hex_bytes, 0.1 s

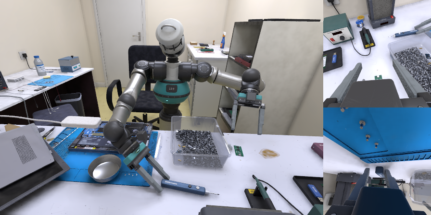R 7 453 352, 70 59 -39, 49 -1 87, 38. L 318 345 499, -25 66 -71, -94 0 33, 79. Camera 472, 0 46 89, 100 -1 0

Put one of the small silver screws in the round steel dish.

7FE7CC8068287FE82186380080080080080080002F
